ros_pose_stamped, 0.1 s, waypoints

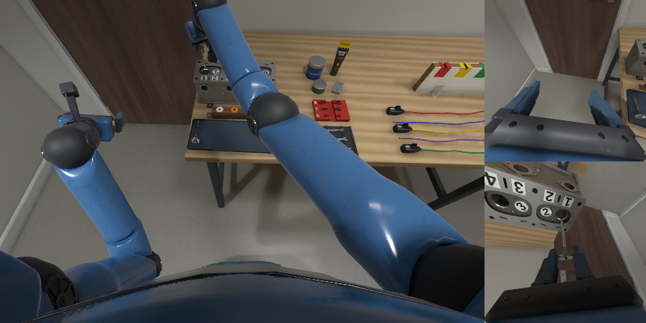R 810 112 223, 57 24 -79, -43 90 -3, 30. L 514 366 211, 80 29 -53, 15 -94 -29, 94. Camera 98 -2 671, 51 -1 -86, -3 -100 0
right_pose: {position: {x: 0.8100, y: 0.1122, z: 0.2228}, orientation: {x: -0.212, y: 0.921, z: 0.057, w: 0.322}}
right_gripper: {position: 0.0304}
left_pose: {position: {x: 0.5139, y: 0.3658, z: 0.2109}, orientation: {x: -0.875, y: 0.001, z: -0.455, w: 0.167}}
left_gripper: {position: 0.0940}

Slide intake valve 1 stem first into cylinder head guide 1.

right_pose: {position: {x: 0.8137, y: 0.1113, z: 0.2193}, orientation: {x: -0.196, y: 0.923, z: 0.065, w: 0.324}}
right_gripper: {position: 0.0004}
left_pose: {position: {x: 0.5136, y: 0.3660, z: 0.2111}, orientation: {x: -0.875, y: 0.004, z: -0.455, w: 0.167}}
